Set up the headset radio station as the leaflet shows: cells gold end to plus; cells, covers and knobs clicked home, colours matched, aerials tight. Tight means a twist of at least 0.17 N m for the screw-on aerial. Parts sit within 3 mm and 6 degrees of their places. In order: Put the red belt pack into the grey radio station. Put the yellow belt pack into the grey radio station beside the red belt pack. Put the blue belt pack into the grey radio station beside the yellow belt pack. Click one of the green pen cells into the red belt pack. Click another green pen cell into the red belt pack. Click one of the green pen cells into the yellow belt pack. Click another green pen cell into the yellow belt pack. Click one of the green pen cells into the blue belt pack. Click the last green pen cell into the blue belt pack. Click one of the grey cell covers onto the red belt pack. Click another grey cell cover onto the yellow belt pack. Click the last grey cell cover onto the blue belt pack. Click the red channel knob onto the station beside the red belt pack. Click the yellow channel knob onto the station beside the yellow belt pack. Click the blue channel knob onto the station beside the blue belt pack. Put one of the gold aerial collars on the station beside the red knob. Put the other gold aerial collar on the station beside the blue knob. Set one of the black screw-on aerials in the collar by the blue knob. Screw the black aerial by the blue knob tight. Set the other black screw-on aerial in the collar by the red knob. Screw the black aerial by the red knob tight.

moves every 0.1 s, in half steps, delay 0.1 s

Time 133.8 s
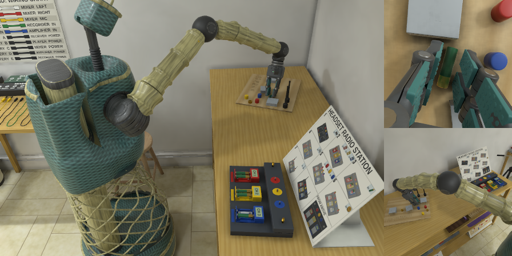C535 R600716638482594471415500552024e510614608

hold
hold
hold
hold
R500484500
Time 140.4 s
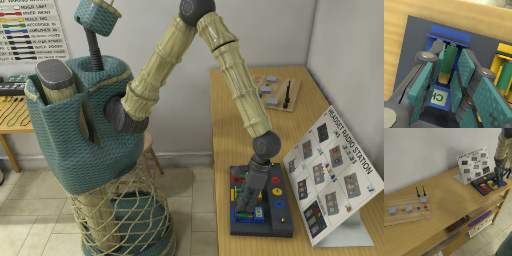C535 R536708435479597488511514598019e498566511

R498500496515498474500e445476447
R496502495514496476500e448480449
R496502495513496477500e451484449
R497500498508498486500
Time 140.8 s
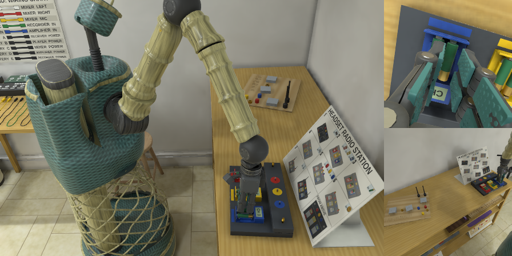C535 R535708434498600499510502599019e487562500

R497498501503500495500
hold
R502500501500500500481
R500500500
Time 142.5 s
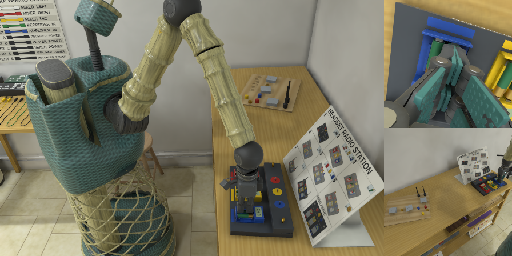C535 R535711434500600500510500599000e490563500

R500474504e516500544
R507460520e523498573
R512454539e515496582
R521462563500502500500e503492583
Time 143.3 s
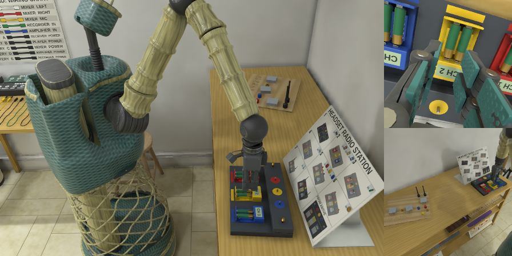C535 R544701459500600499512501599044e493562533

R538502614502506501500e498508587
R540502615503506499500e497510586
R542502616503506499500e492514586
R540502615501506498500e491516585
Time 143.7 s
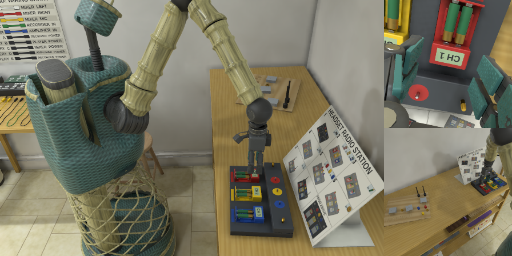C535 R552701484500600499517501599066e492565553

R540502615501504498500e489518584
R540502615503504499500
R542502616502506501500
R542502616502506501500
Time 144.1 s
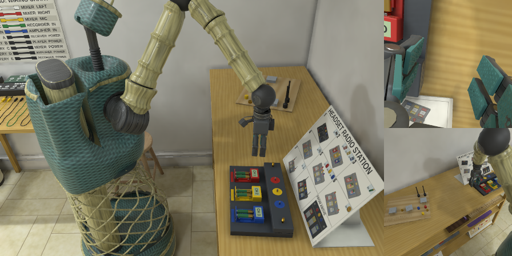C535 R560702509500600499521501598066e490570572

R541502618501506498500e484528576
R541502613501506498500e485530574
R540502615503506499500e483532569
R542502616503506499500e484516539
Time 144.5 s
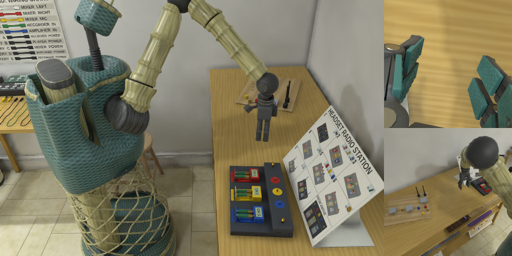C535 R569703534499600499525501597066e486577589

R542502616501506498500e485496505
R543500614501506498500e492488491
R543500614503504499500e499490486
R543500617503504499500e505494487
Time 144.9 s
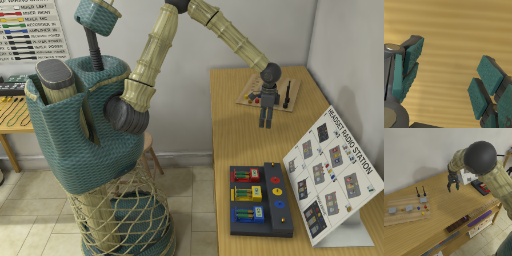C535 R577703559499600499529501596066e484577591

R543500614503506499500e509500492
R541500613501506498500e512510503
R542502616501506498500e518512501
R543502617503506499500e519520511
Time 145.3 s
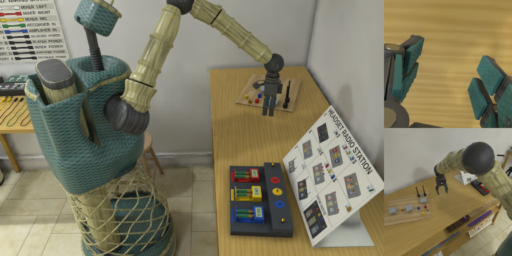C535 R586704584499600499533501594066e486579592

R543502614503506499500e526522508
R540504611e526526515
R538508603501504498500e524534523
R531514590e528530511
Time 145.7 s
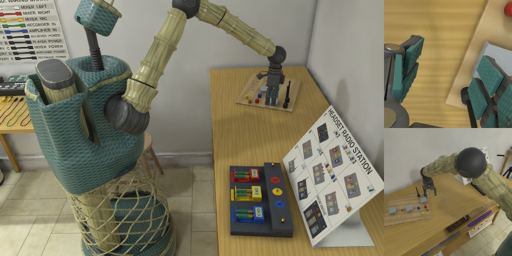C535 R594705608499600499537501593066e492586597

R527518573e530524504
R520520549e525520505
R512524528e517520507
R505516512
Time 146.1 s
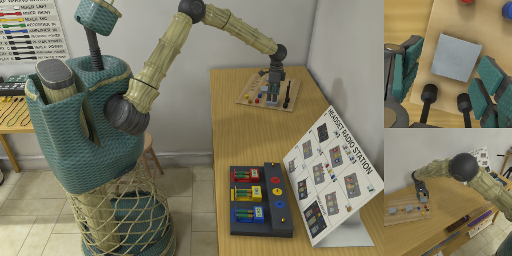C535 R598710620499600499537501593066e497591599

hold
hold
R500498500
R502502501
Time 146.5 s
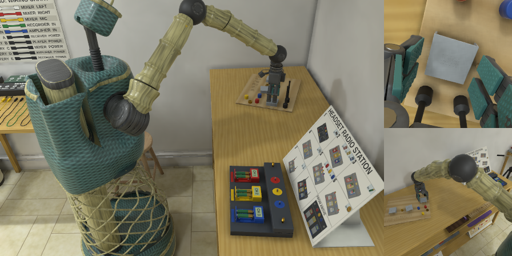C535 R598711620500600500537500593066e497591599

R501510503
R498514503
R498512503
R499508502
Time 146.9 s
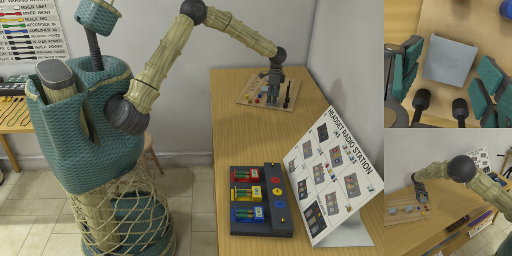C535 R598713621500600500537500593066e498593599

R500510500
R500512500
R500510500
hold
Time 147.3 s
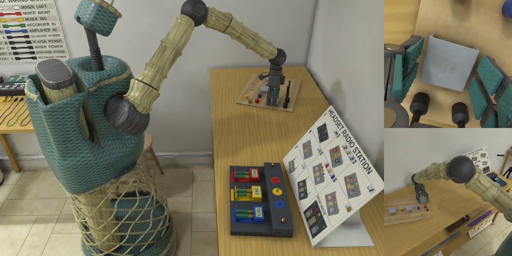C535 R598715621500600500537500593066e499594599

hold
R500498500500500500481
hold
hold
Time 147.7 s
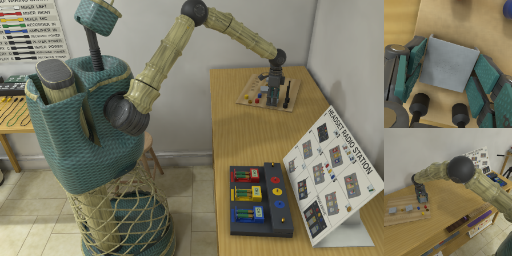C535 R598715621500600500537500593055e499594599

hold
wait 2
R498484499
R498468496
R490456481
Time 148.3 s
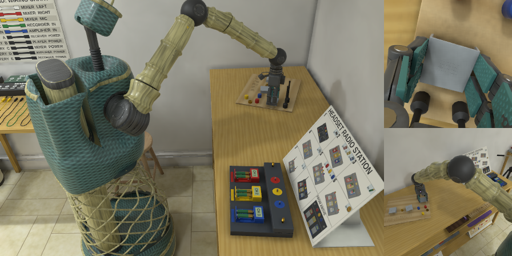C535 R598712620500600500537500593056e497592599

R482452460
R469458429500498500500
R461468408500496500500
R453480392500494500500e472446449
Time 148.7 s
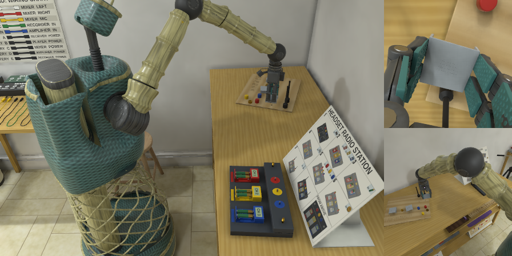C535 R592704607501600500536500593056e492581591

R450488386499494502500
R448492382499492502500
R449494381499492502500
R449496381498492499500
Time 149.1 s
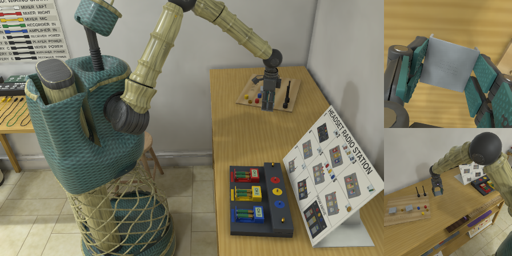C535 R582702581500600501531499595056e487570576

R448496382498492499500
R448494382497492501500
R449494381499492502500
R451494382499492502500e480470431
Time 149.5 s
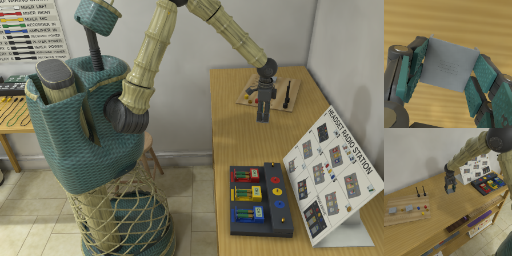C535 R571701555501600501525499597056e482561559

R451494382497492501500
R449494381497492501500
R448496382497492501500
R451496382498492499500
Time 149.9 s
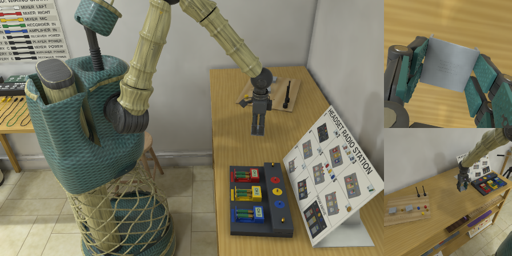C535 R560700530501600501519499598056e477555543

R451494382497492501500
R449494381497492501500e474488441
R449496381497494501500e484494479
R450498386499494502500e498500515
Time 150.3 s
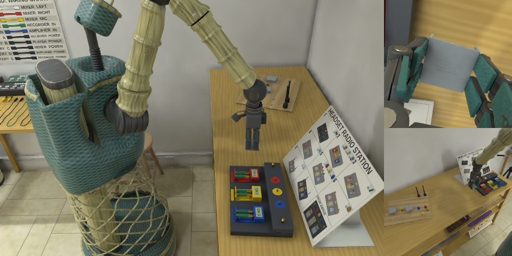C535 R550700504501600501513499599056e472552529

R453500392497494501500e514506531
R460506405497496501500e524510526
R468512419497496501500e532512516
R479520444497498501500e537514512
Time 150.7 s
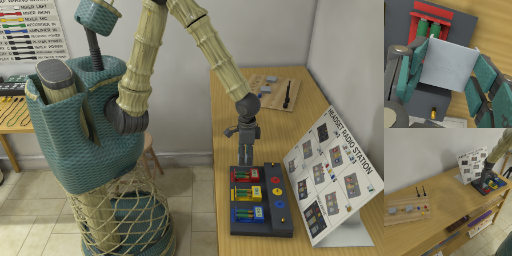C535 R541701483501600501510499600056e476554532

R488524468e530512501
R495516485e517508498
hold
hold
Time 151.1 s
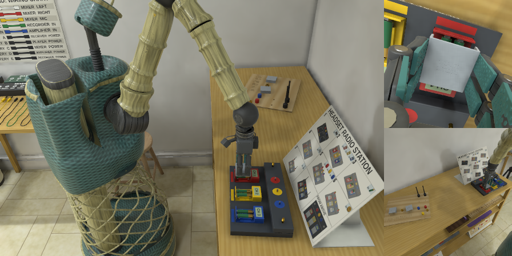C535 R539705479501600500509500600056e480556531

hold
R499510502
R496518502
R497514501
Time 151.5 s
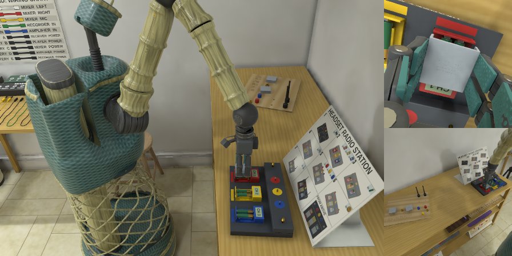C535 R539707479501600500509500600056e481556530

R500506500
R502500501
R504500500
R504504500
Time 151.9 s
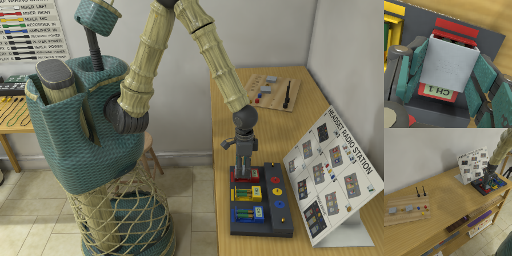C535 R539707479501600500509500600056e482556530

R500508500
R497512501
R497516501
R499520502
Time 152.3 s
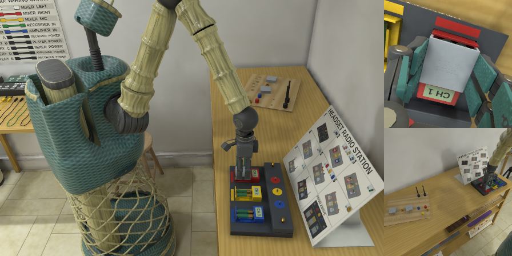C535 R539710479501600500510500600056e484557528

R499522502
R499516502
hold
hold
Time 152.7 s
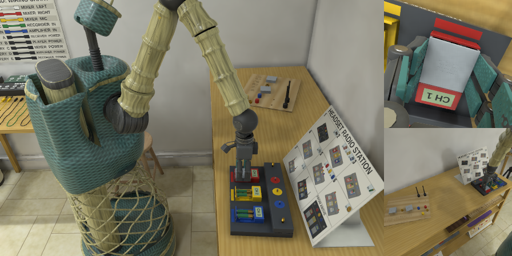C535 R539712479501600500509500600056e485558528

R500506500
R500500500500500500510
hold
hold
hold
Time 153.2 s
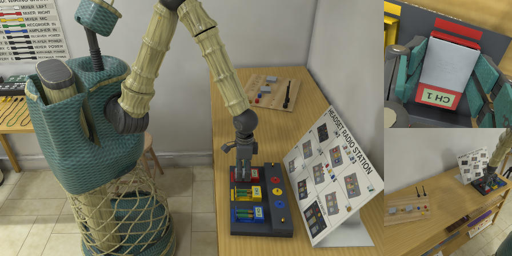C535 R539712479501600500509500600066e485558528

hold
R499498502
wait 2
R500484500
R501470503
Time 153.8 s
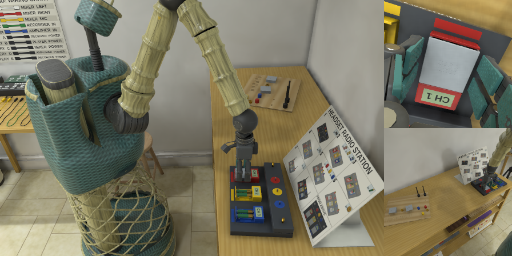C535 R539711479501600500509500600066e484557528

R505458519
R511456541
R521464568e480496567
R528476588500500500496e487502575
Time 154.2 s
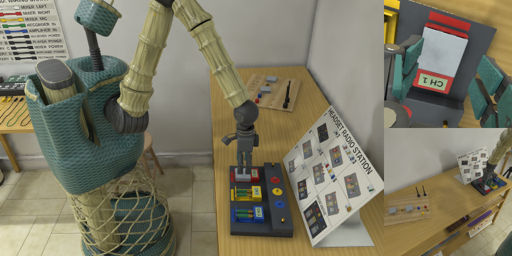C535 R541703485501600500509500600066e478555539

R534488605502502501500e492508578
R536496613e495514580
R539502617
R539502617501502498500
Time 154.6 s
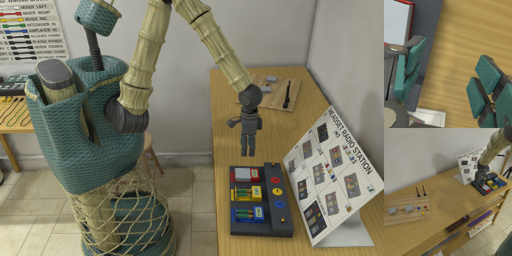C535 R548700508500600499510501599062e476558557

R538504619501504498500
R538504619
R541504618503502499500e498526572
R541502618
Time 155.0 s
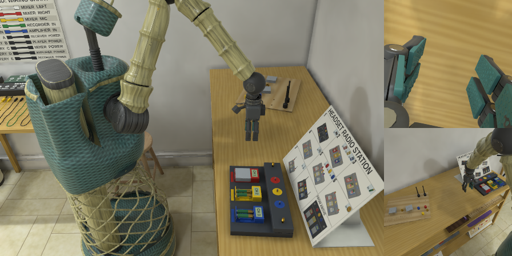C535 R557701533501600499512501599062e475564574

R539502617502502501500
R539504617
R538504619503502499500e502516529
R541504618e507506504
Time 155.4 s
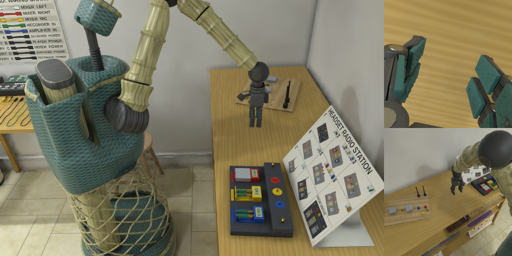C535 R565702559500600499513501599062e474569587

R539502617503502499500e512508503
R541504618503504499500e520510502
R541502621e524512502
R541502618e528516504
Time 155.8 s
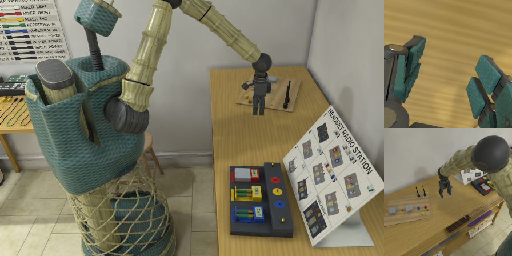C535 R573703584500600499516501599062e478572589

R541504618501502498500e534518501
R541504618e532526512
R541504618503502499500e539530513
R540502620503502499500e537534519
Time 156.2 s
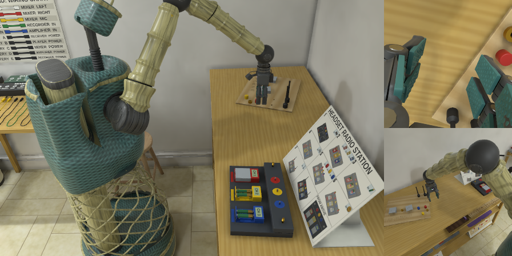C535 R581703610500600499517501599062e484578592

R539502617503502499500e533542531
R539504617503502499500e542546524
R539506612501502498500e543548522
R539510605e537554533
